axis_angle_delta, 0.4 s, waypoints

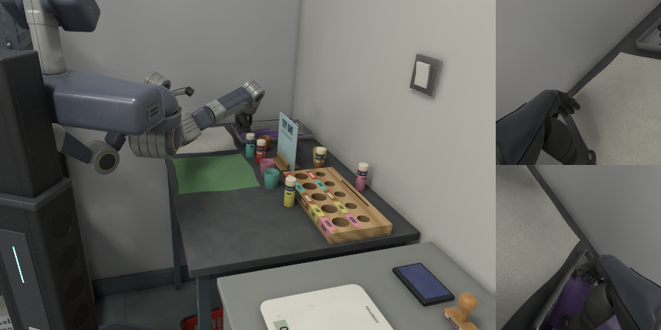R 719 -259 879, 15 -15 -98, 78 63 2, 70, tips 15 1 123, 21 87 126, 4 86 126, -13 87 122, -27 89 109. L 598 -8 911, 4 -5 -100, -95 -30 -3, 75, tips 15 -2 124, 21 -92 125, 4 -92 126, -13 -92 122, -28 -93 108. Base. Camera -693 -637 1451, 87 22 -44, 26 -96 3

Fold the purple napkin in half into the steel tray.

right position: 0.2 0.0 -0.1; rotation: 0.02 0.19 -0.98 0.7; gripper: 6.5; thumb: 0.0 0.4 0.1; index: 0.0 -0.1 0.0; middle: 0.0 0.0 0.0; ring: 0.0 0.0 0.0; little: 0.0 0.0 0.0
left position: 0.0 0.0 0.0; gripper: 7.5; thumb: 0.0 0.0 0.0; index: 0.0 0.0 0.0; middle: 0.0 0.0 0.0; ring: 0.0 0.0 0.0; little: 0.0 0.0 0.0
